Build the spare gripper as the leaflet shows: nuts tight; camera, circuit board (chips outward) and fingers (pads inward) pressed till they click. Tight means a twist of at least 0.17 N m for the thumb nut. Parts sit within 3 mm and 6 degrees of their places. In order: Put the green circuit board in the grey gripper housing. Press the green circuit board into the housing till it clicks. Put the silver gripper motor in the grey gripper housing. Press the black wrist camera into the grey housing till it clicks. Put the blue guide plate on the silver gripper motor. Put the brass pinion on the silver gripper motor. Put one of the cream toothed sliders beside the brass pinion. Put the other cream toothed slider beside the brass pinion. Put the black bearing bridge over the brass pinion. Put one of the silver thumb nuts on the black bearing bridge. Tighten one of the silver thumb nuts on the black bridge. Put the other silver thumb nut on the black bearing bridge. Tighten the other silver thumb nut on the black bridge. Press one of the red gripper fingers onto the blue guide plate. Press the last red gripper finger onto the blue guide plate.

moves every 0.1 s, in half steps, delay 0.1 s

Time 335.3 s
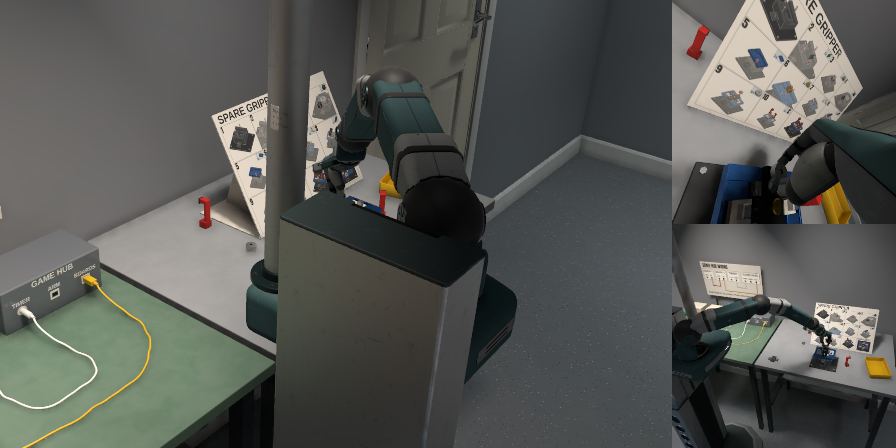C529 R514726691512599505468500595008t512531624i515564625m506544567e532625589

R508500499495532521500t507519494m500500497
R506500499498522516500m500501498
Rm500501498
hold
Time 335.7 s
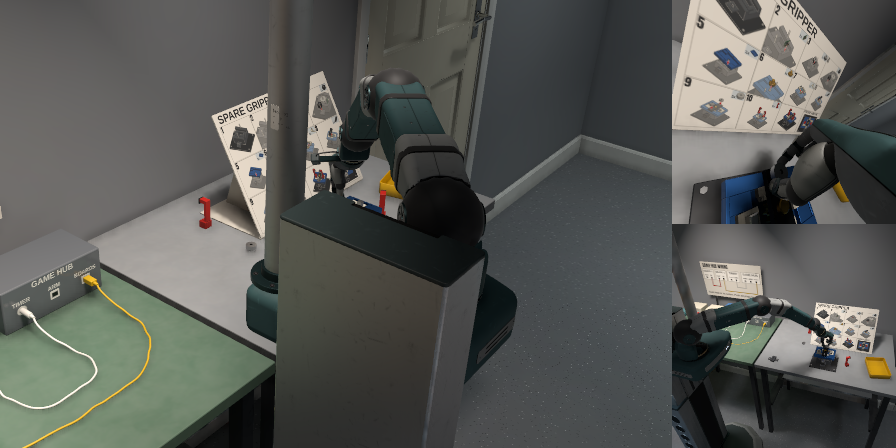C529 R514726691499600500488500599008t511531623i516563625m506544564e533625590

hold
R507500497499512508500t509519494i502482494
R509500497497526518500
R509500497499532522500
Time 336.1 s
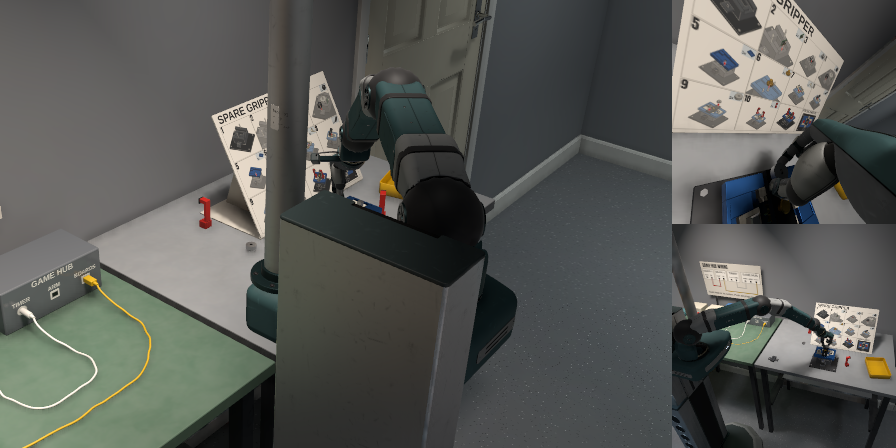C529 R514726691496600500491500600008t511531623i516564625m506545563e533625590

R509500497501532522500
R509502495503530523500t510519494
R511502496503530523500
R511502496504530525500
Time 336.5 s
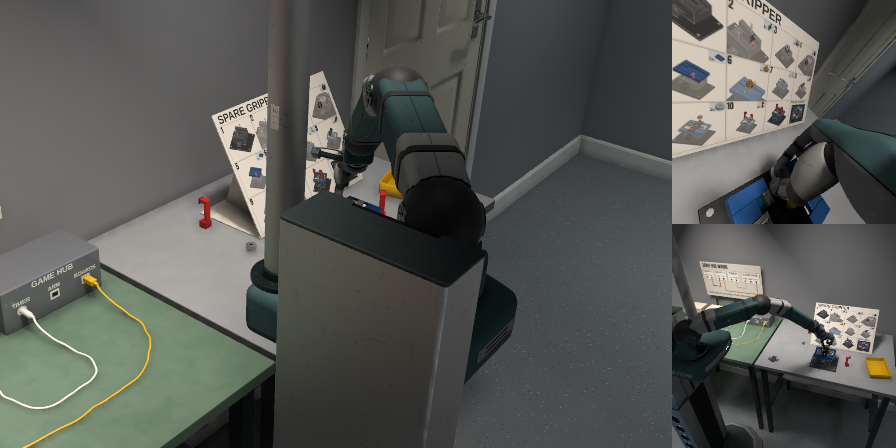C529 R514726691481598503513500599008t511531623i516564625m506545563e534623589

R513502494505528523500t504516494
R511502494502518514500
hold
hold
